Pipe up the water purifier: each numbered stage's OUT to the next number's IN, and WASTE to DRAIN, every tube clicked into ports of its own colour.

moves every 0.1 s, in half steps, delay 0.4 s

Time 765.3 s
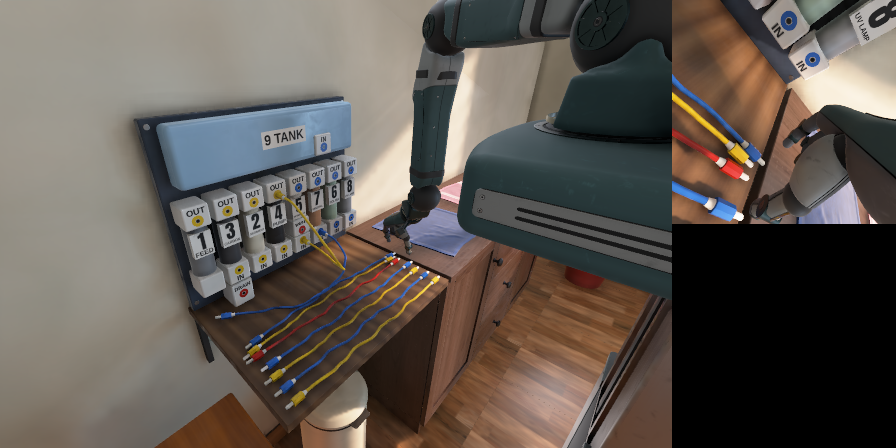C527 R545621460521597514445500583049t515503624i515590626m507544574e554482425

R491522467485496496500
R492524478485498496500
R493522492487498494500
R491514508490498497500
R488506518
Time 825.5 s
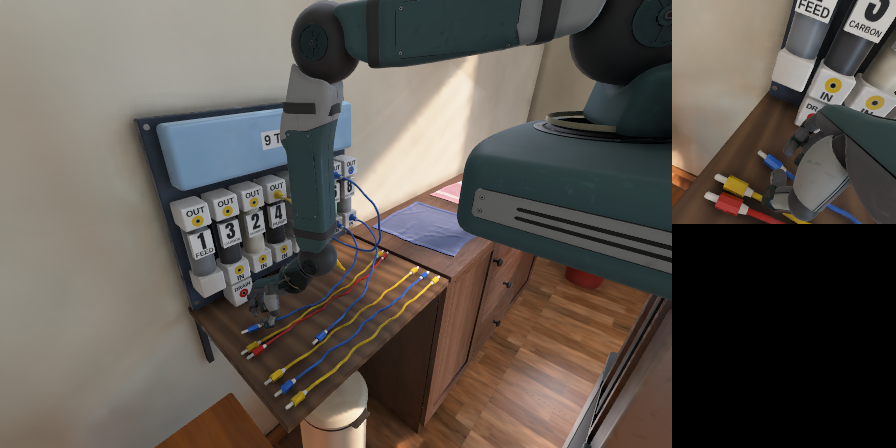C527 R458625383473593476433500574010t518529607i518565608m507544574e498488376

R590518493510494490500
R573520495507494491500
R554518497506494492500
R534512499505496494500
R518508499
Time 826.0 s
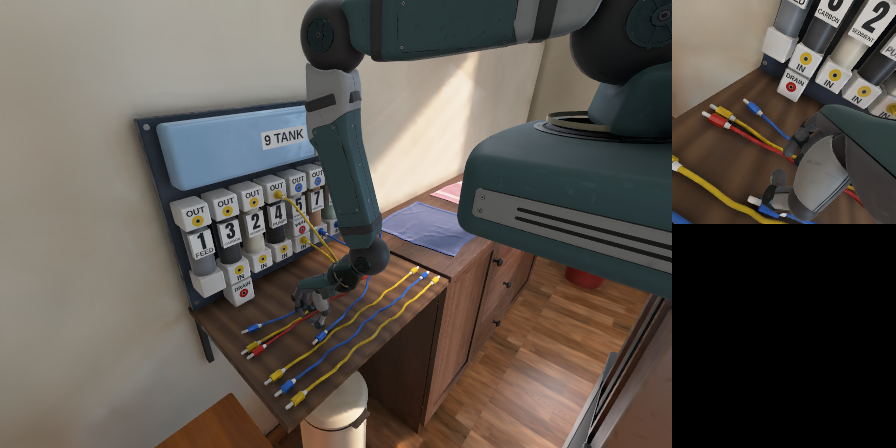C527 R486625381481597482430499571010t518529607i518565608m507544574e501490382

hold
hold
hold
R484500500501494498500
R468504502504490498500
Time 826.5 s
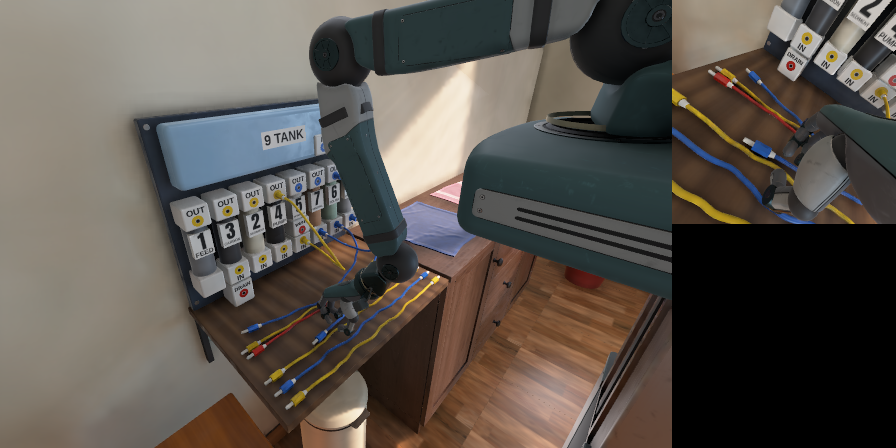C527 R497628380487598486427500569010t518529607i518565608m507544574e503494384

R462510503505488497500
R465516503504488495500
R474520500502492497500
R484520500
R489516504
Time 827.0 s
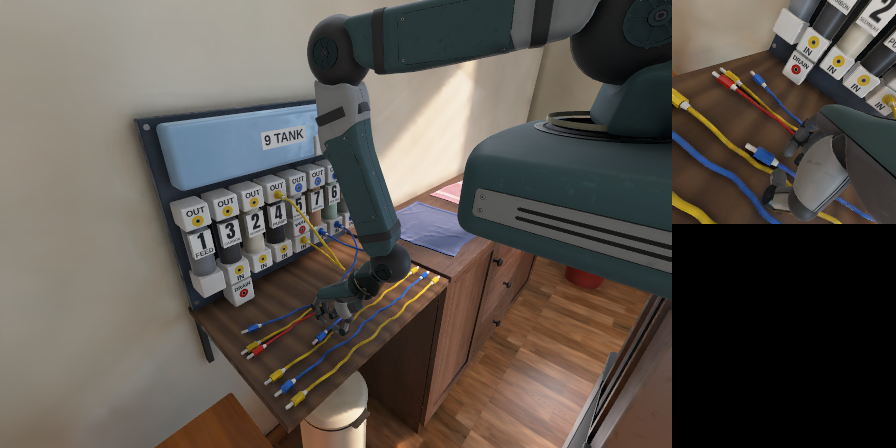C527 R492630381489599488423500564010t518529607i518565608m507544574e502493382

R488508508
R488504511
R486502512
R487506510
R487508510
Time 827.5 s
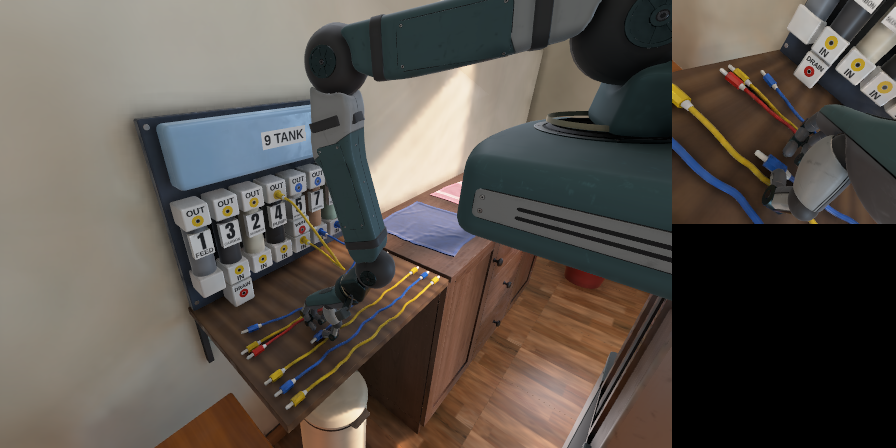C527 R487634382491599488421500561010t518529607i518565608m507544574e501496381

R492506507
hold
hold
Rt500505500i501495500
hold
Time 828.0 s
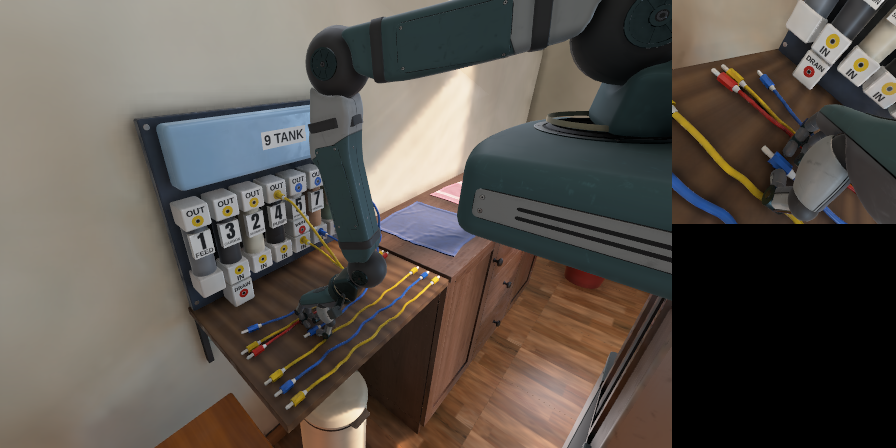C527 R484635384491599489421500562011t518529607i518565608m507544574e501496382

Ri500495500
Ri500495500
Rt500499499i500497500
Rt500500499i500498499
Rt501504498i501496498m500500498
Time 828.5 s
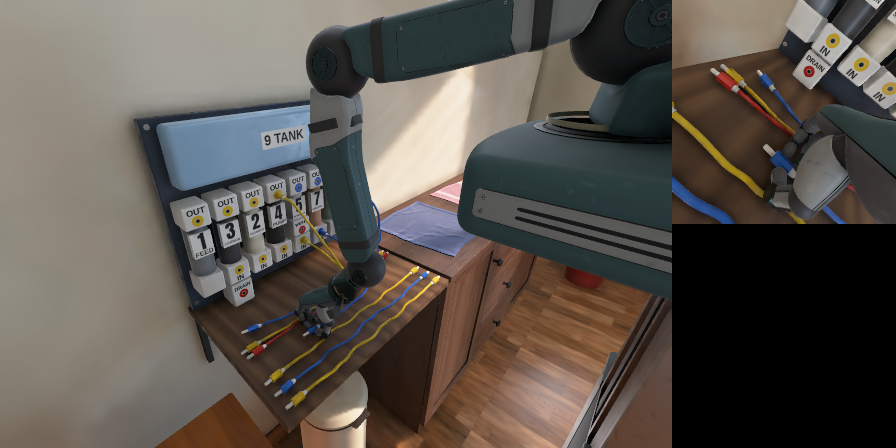C527 R484635384491599489421500562006t518532607i518561608m507544574e501496382

Rt501506497i501494497m500500497
Rm500500497
Rt500506498m500500497
R502500501498504503500m500500497
R502500501495510509500i501494497m500500497
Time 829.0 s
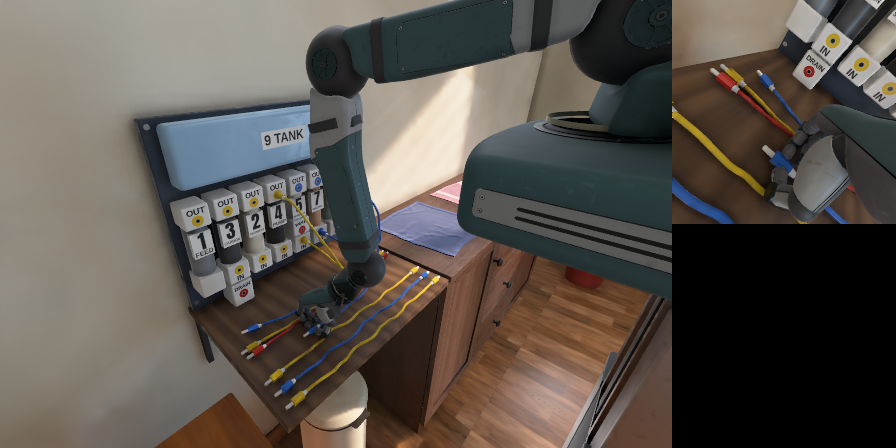C527 R484635384491599489421500562004t518533606i518558608m507544572e501497382

R502500501492520517500m500500497
R502500501487528523500
R503500500483532528500m500500497
R503502500482534532500
R500502500481534533500m500500497
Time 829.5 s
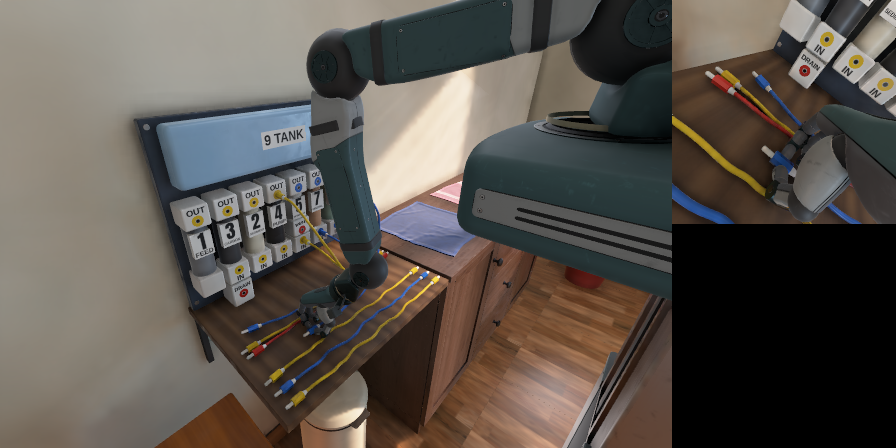C527 R483635384484598486426497568003t517533606i518558608m507544568e502498382

R500504500479532532500
R502506501479530532500
R502504501480528535500m500501499
R502504501478526534500
R502504501481522531500
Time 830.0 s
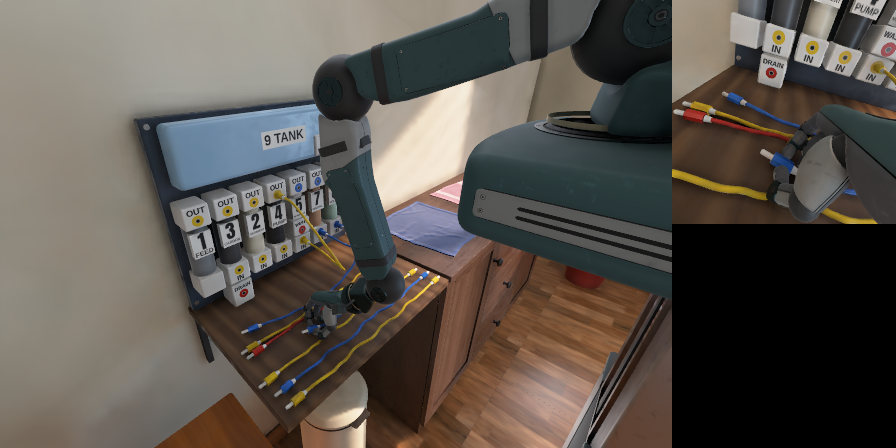C527 R482635384453586479451494587002t517534606i518558608m507544564e504508382

R502504501487514520500
R502504501494508511500
hold
hold
hold
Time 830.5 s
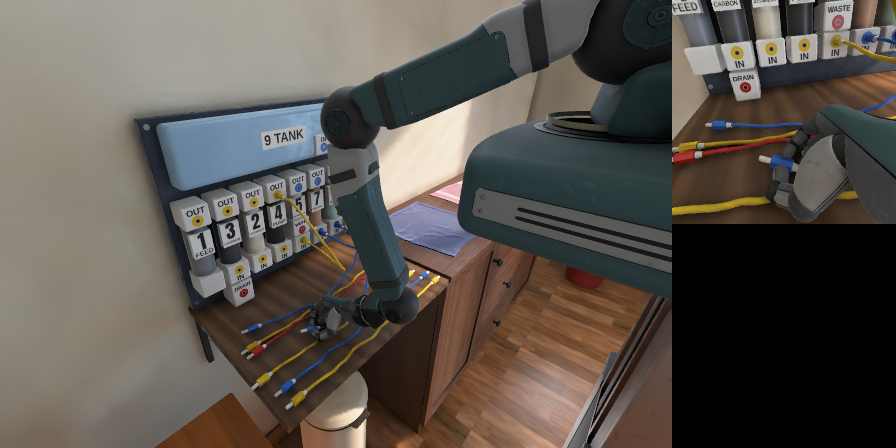C527 R482634384429567478471500596003t517534606i518558608m507545563e506517381

Rt501508496i502491495m500500501
R502500501t503517490i504483489m500500502
R503490502t504526482i506475481
R506474505t504528479i506473478
R512454507500504500500t504529479i507473478m500500499
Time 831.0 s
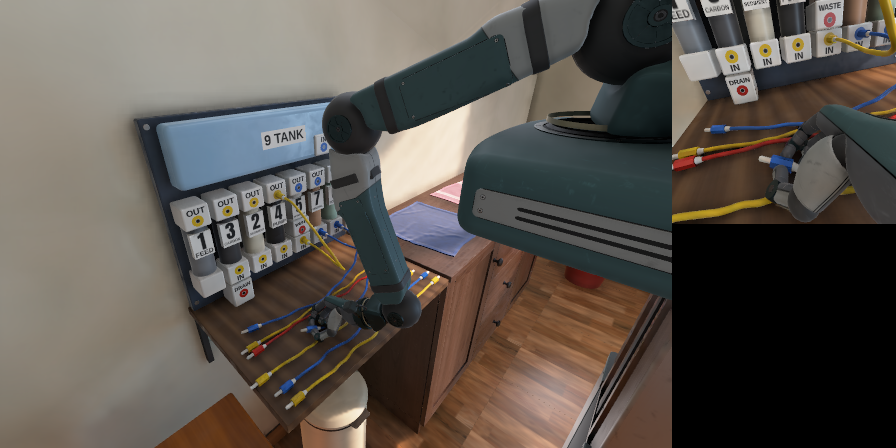C527 R482634384427565479472500596003t517534606i518558608m507545563e506518381

R519438508500504500500
R531422509500506500500
R541410512500510500500m500500499
R552408518499514502500
R561414523499516502500
